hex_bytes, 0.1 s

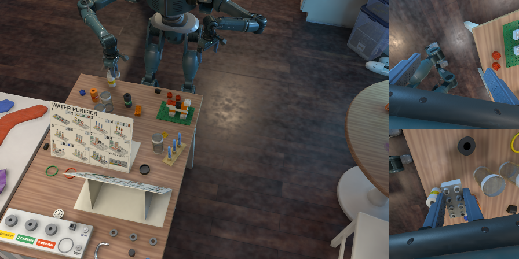R -370 1370 1347, 0 100 -1, -14 -1 -99, 31. L 119 1325 1454, 0 100 0, -72 0 -70, 110. Base. Camera 1567, 3 81 59, 100 -4 0

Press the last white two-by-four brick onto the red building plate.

800800800800800800FF38008008008008008000008037CB830
